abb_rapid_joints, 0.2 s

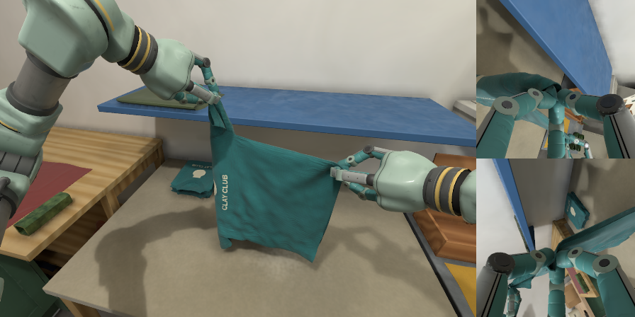R joints 134 48 -128 136 37 -36 -33, 504 -81 372, 69 62 -38, -67 34 -66, 0, tips 0 -10 144, 5 4 141, -6 5 142. L joints 94 46 -43 116 113 -110 -96, 536 185 490, 74 -39 -55, 57 -8 82, 0, tips 0 10 144, 5 -5 142, -5 -2 141. Torso joints 361. Base. Head 14 32. Camera 113 22 618, 82 21 -53, 25 -97 0
T_ROB_R: MoveAbsJ [134.4,48.0,-128.0,136.1,36.9,-35.6,-32.9], vmax, fine, tool0;
T_ROB_R: g_MoveTo 0.0;
T_ROB_R: Set_thumb [0.0,-9.7,143.6];
T_ROB_R: Set_index [4.7,4.0,141.2];
T_ROB_R: Set_middle [-5.5,5.0,141.8];
T_ROB_L: MoveAbsJ [94.0,46.5,-42.8,115.6,113.2,-110.2,-96.2], vmax, fine, tool0;
T_ROB_L: g_MoveTo 0.0;
T_ROB_L: Set_thumb [0.0,10.1,144.0];
T_ROB_L: Set_index [5.1,-4.8,142.2];
T_ROB_L: Set_middle [-4.7,-1.6,141.3];
Set_torso [361.1];
Set_base [0.0,0.0,0.0];
Set_head [14.4,31.5];

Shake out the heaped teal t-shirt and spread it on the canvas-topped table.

T_ROB_R: MoveAbsJ [144.7,45.6,-135.0,133.3,50.0,-30.7,-47.3], vmax, fine, tool0;
T_ROB_R: g_MoveTo 11.0;
T_ROB_R: Set_thumb [0.0,7.9,132.9];
T_ROB_R: Set_index [-14.1,-7.8,125.9];
T_ROB_R: Set_middle [14.5,-7.8,125.5];
T_ROB_L: MoveAbsJ [93.7,46.6,-44.1,117.7,112.6,-110.2,-92.9], vmax, fine, tool0;
T_ROB_L: g_MoveTo 13.9;
T_ROB_L: Set_thumb [0.0,-9.3,131.6];
T_ROB_L: Set_index [-16.3,9.0,124.4];
T_ROB_L: Set_middle [15.4,9.0,124.8];
